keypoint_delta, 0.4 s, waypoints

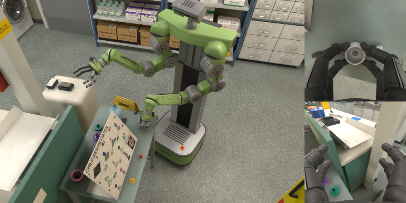R -442 1031 1129, -74 28 -62, -64 0 77, 108, tips 18 -62 146, 18 62 147, -18 62 147, -18 -62 147. L -55 1364 1022, -21 98 -1, -5 0 100, 18, tips 19 16 145, 18 -18 145, -18 -18 146, -18 17 146. Base. Camera 1392, 0 74 67, 100 0 0

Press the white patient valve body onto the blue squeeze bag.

R500500500503500497497500504t501500500i500499500m500500500r500500500 L500491500500499483499499519t499464476i500549462m500551460r500450460 B500500500
